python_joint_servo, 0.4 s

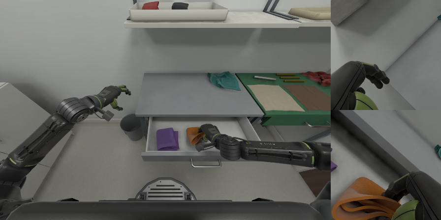R joints 61 64 -105 133 -1 -63 93, 386 -204 711, 19 2 -98, 98 10 19, 9, tips 16 34 124, 24 58 124, 6 58 124, -10 43 56, -22 42 51. L joints 20 55 -20 129 38 -54 28, 489 205 888, 44 -17 -88, -81 34 -47, 70, tips 15 -4 124, 24 -89 125, 7 -89 125, -10 -40 66, -22 -39 59. Torso joints 315. Base. Head 0 50. Camera 98 0 1280, 64 0 -76, 0 -100 0
right.servo_j([1.058, 1.120, -1.829, 2.313, -0.019, -1.102, 1.621])
right.gripper.move(0.009)
right.move_thumb(0.016, 0.034, 0.124)
right.move_index(0.024, 0.058, 0.124)
right.move_middle(0.006, 0.058, 0.124)
right.move_ring(-0.010, 0.043, 0.056)
right.move_little(-0.022, 0.042, 0.051)
left.servo_j([0.356, 0.953, -0.346, 2.258, 0.656, -0.939, 0.490])
left.gripper.move(0.070)
left.move_thumb(0.015, -0.004, 0.124)
left.move_index(0.024, -0.089, 0.125)
left.move_middle(0.007, -0.089, 0.125)
left.move_ring(-0.010, -0.040, 0.066)
left.move_little(-0.022, -0.039, 0.059)
torso.move(0.315)
base.move(0.000, 0.000, 0.000)
head.move(0.000, 0.870)

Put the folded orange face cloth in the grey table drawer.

right.servo_j([1.073, 1.126, -1.825, 2.342, 0.041, -1.119, 1.597])
right.gripper.move(0.000)
right.move_thumb(0.017, 0.047, 0.119)
right.move_index(0.023, 0.053, 0.123)
right.move_middle(0.006, 0.054, 0.122)
right.move_ring(-0.010, 0.044, 0.056)
right.move_little(-0.021, 0.042, 0.051)
left.move_little(-0.021, -0.039, 0.059)
